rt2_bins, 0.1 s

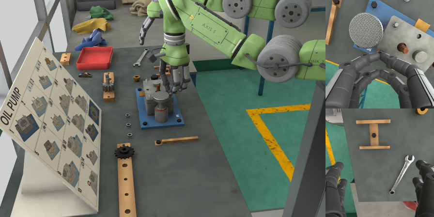R 444 -432 111, 0 0 -100, 100 1 0, 126, tips 18 -74 147, 18 74 146, -18 74 147, -18 -75 147. L 444 -69 92, 0 0 -100, 42 -91 0, 0, tips 18 6 146, 18 -7 146, -18 -5 146, -18 5 146. Base. Camera 584 834 606, -10 -84 -54, -99 12 -2

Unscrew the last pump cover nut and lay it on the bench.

0 128 128 128 128 128 128 0 128 128 128 128 128 128 128 128 128 128 128 128 129 126 128 128 128 166 255 128 128 128 128 128 128 128 128 128 128 128 128 128 128 128
